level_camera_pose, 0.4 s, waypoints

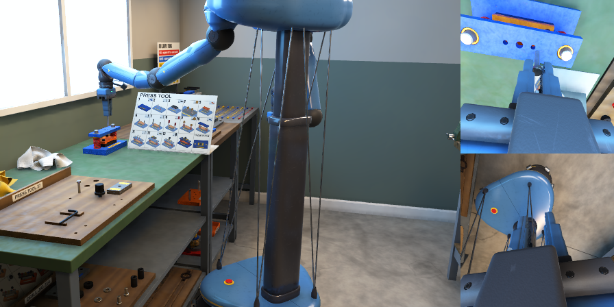R 248 466 2244, 0 100 0, 92 0 38, 21. L -590 351 2144, 1 100 -1, 24 1 97, 12. Base. Camera 1376, 0 24 97, 100 -2 0
R562616811500600500592500538021 L352588786501600499524501597012 B500500500

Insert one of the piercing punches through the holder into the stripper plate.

R562616811499600500592501538021 L351589785500600499523501597000
